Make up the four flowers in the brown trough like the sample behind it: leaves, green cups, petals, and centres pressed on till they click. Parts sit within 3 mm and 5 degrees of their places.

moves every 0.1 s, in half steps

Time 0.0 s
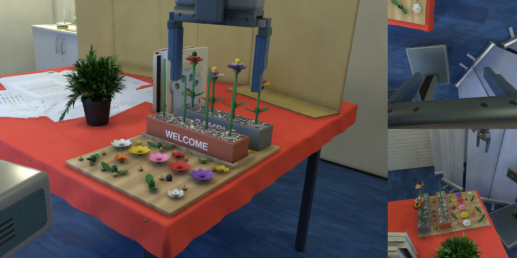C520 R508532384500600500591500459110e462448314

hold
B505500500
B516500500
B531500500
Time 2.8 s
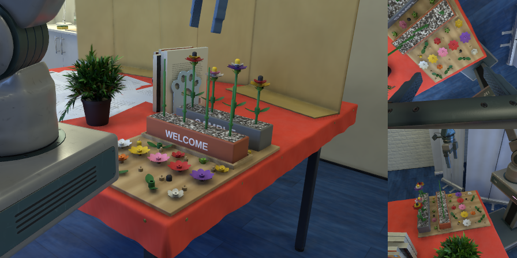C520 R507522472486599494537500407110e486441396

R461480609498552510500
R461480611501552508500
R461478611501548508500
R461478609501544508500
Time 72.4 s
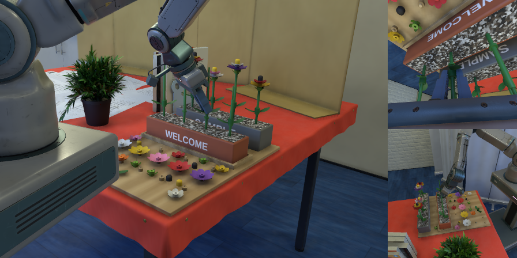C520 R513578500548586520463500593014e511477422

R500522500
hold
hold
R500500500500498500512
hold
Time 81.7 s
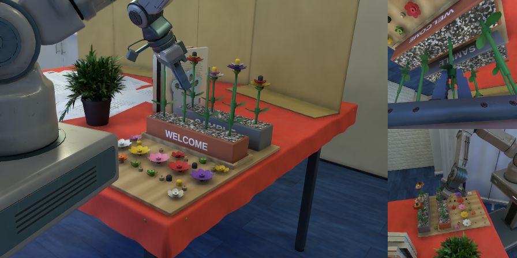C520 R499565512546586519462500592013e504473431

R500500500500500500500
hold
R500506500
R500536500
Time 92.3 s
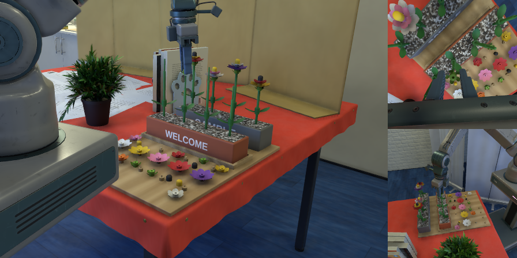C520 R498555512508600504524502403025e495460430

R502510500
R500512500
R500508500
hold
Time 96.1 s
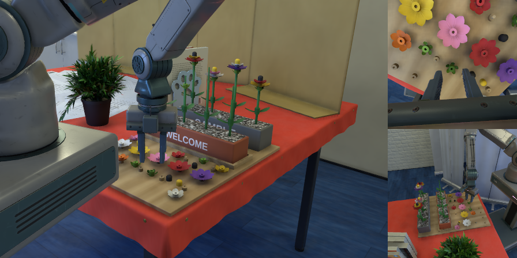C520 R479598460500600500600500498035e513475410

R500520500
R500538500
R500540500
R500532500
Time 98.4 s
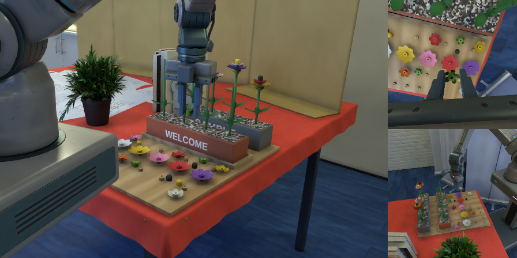C520 R500572472500600500593500464025e507464400

R587436550500534498500
R589438552500532498500
R587442552500528500500
R577460542500522500500
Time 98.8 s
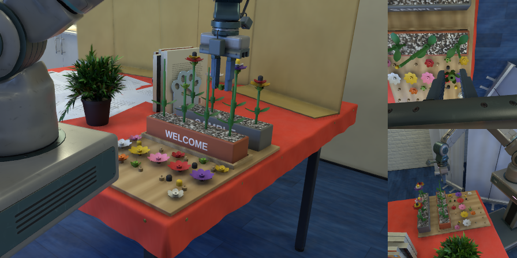C520 R522557484499600500581501441025e508465403

R558478531500514498500
R531490519500508498500
hold
hold
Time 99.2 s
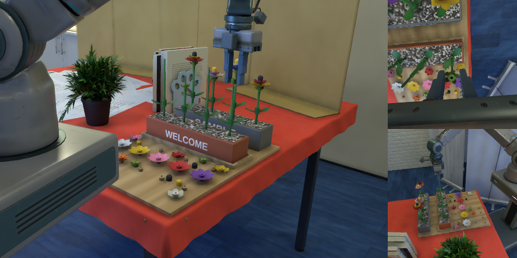C520 R527555487500600500578500437025e509467407

R500500498
hold
hold
R500502500
R498506500
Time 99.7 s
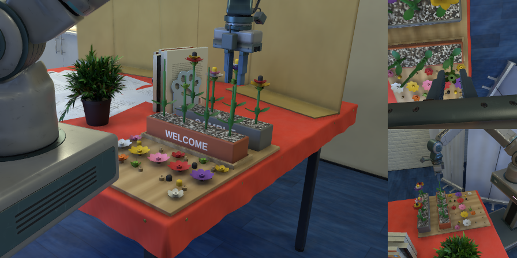C520 R528556487500600500578500437025e509467407

R498510500
R500512500
R500508502
hold
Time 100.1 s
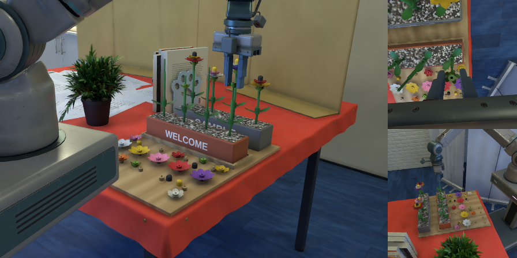C520 R527558487500600500578500437025e509468407

R500500500
hold
R500504500
R500530500
R500554500
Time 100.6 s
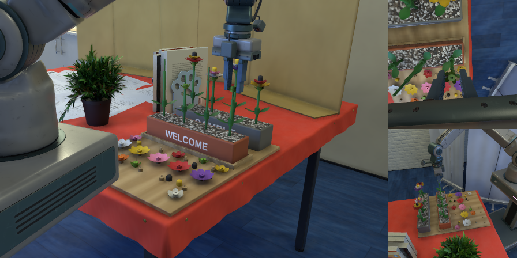C520 R527560487500600500577500437025e510469408

R500542500
R500514500
R498500500
hold
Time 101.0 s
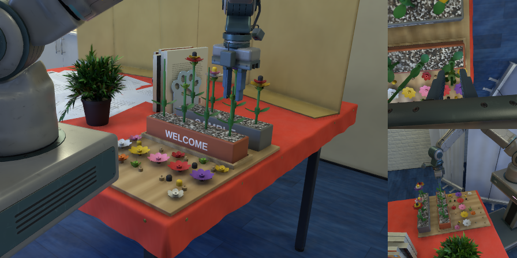C520 R527566487500600500578500437025e511471409

R500500500500500500510
hold
hold
hold
R500476500500496500500
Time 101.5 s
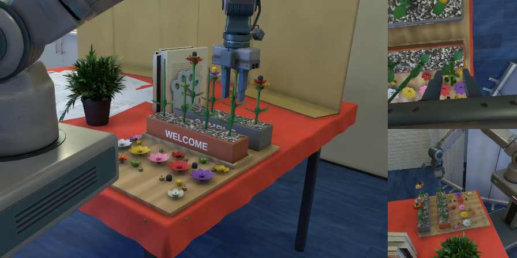C520 R527566487500600500578500437035e511471409

R496450499500490500500
R481428493500482500500
R459424488500472500500
R436454482500466500500
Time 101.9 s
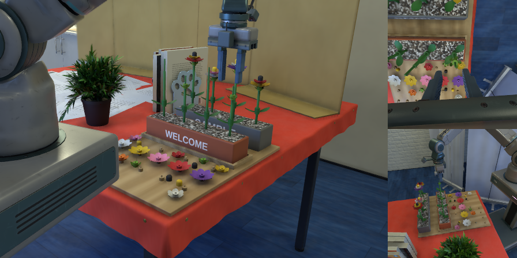C520 R525554486500600500584500445035e507464404

R414492479500462502500
R405524475498458502500
R405546473498454500500
R407560476500450500500
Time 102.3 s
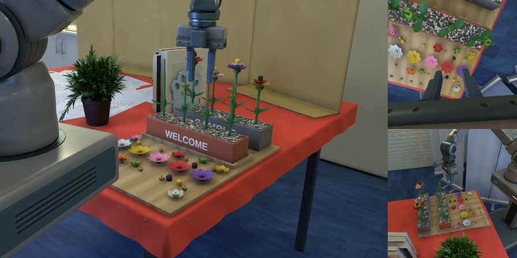C520 R504555481500600500597499477035e505461401

R411566476500448502500
R415568477500448502500
R416572477500450500500
R420578480500452500500
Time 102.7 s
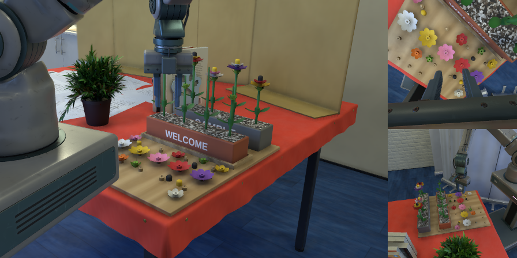C520 R485570476500600500599500516035e508465406

R424582480500454500500
R434588482500458500500
R446592486500462500500
R465580491500472500500
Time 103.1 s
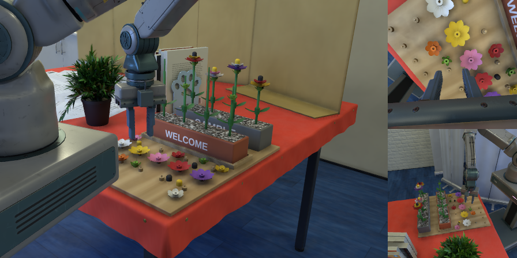C520 R470589472501600500588499547035e511475418

R483560495500482500500
R494532497
R500510500500498500500
hold
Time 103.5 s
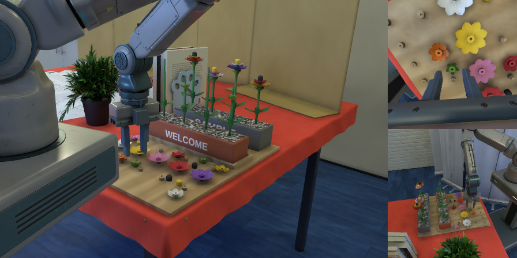C520 R468598472501600500584499554035e512482423

hold
R500518500
R500538500
R500542500
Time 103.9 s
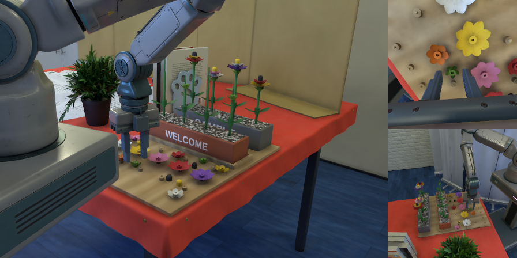C520 R468603472501600500584500554035e513485425

R500532500
R500518500
hold
hold
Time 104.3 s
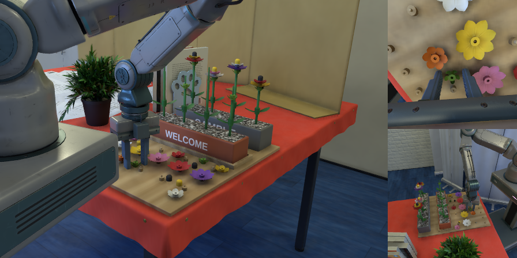C520 R468606472501600500584499554035e514489426

R498500500500500500488
hold
R500500500
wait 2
R500498500500500500496
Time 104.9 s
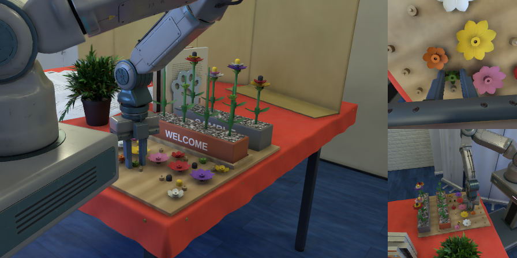C520 R468607472501600500584499554026e514489426

hold
hold
hold
R500476500500502500508
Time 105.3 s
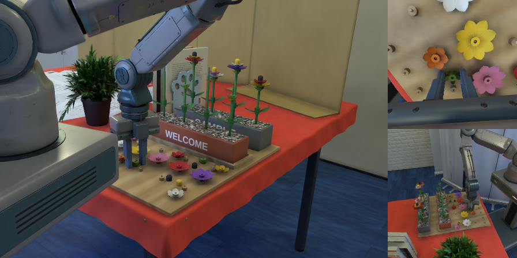C520 R468606472501600500584499554026e514489426

R504448503500508500500
R517418509500518500500
R530402519500528502500
R542398527500534502500
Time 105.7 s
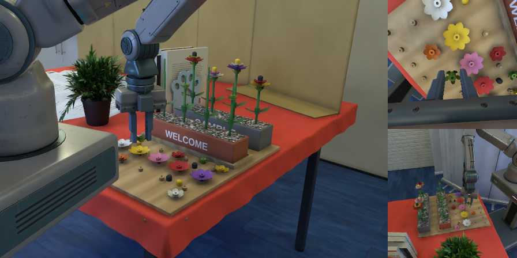C520 R472587474500600500592500540026e512477419

R551402534500538500500
R561408540500542500500
R564414542500544500500
R568416543500544500500
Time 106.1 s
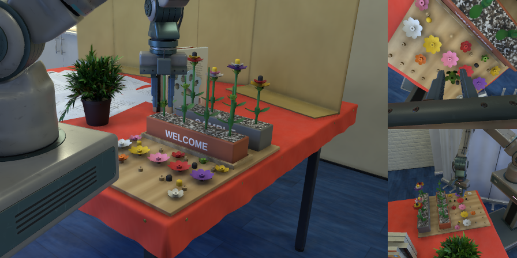C520 R485568483500600500600500509026e508467410

R570418545500544500500
R572422547500544500500
R574426548500542498500
R574430548500536498500
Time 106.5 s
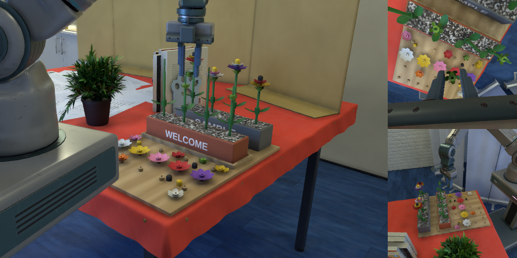C520 R501551493500600500597500477026e505462410

R572442545500530500500
R557472535500522500500
R537502524500514498500
R516510513500506498500
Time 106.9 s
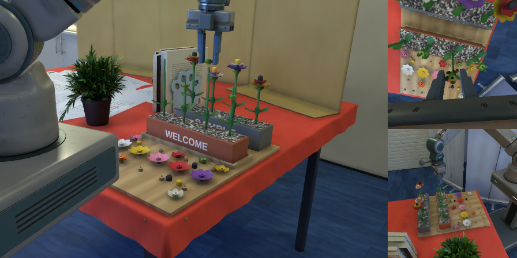C520 R512546499500600499593500463026e505464415

hold
hold
hold
R500502500
R500506500
